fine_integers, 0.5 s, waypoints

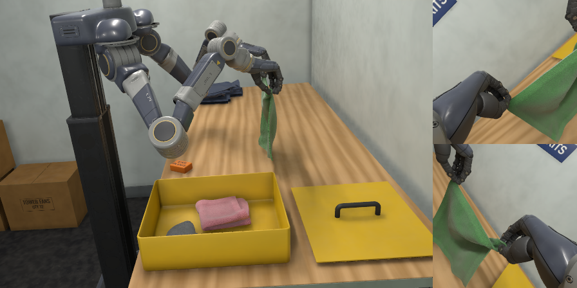R 526 -132 304, 28 17 -94, 81 49 33, 0, tips 16 41 123, 20 55 125, 4 52 124, -12 50 122, -28 51 110. L 525 103 303, 30 -6 -95, -93 20 -30, 0, tips 14 -47 121, 21 -54 125, 4 -52 124, -13 -50 122, -27 -52 109. Base. Camera 391 -1381 639, -4 93 -38, 100 1 -8
52580,-13210,30390,14453,25645,4291,0,1623,4128,12287,2023,5538,12525,387,5235,12449,-1247,4995,12179,-2807,5123,10959,52528,10281,30325,-18432,22716,-3474,0,1430,-4715,12080,2113,-5391,12471,381,-5219,12407,-1257,-5023,12183,-2729,-5184,10926,0,0,0

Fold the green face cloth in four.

51404,-13105,30482,17722,23014,3909,0,1725,5411,11777,2014,4703,12204,434,5023,12350,-1250,5038,12109,-2800,5119,10959,51320,10334,30394,-18484,22539,-3694,22,1643,-5348,11824,2039,-4656,12178,404,-5107,12345,-1258,-5016,12184,-2714,-5269,10926,-5,-14,0
